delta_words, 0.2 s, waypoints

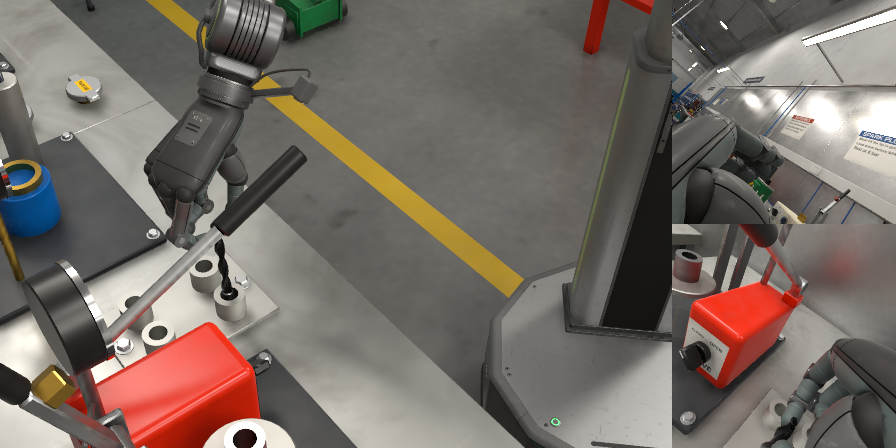R -152 731 734, 7 99 -13, -65 -5 -76, 4, tips 21 40 128, 22 70 129, 7 54 74, -12 51 66, -26 50 61. L 841 661 476, -66 -3 -75, -69 43 59, 114, tips 18 13 147, 25 -124 148, 5 -124 149, -15 -125 145, -33 -123 122. Camera 855, -1 69 72, 100 1 0

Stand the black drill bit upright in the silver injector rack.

R up 22 away 2 open 13t500490502i499511500m500498508r500499505l500498503 L right 0 tipaway 0
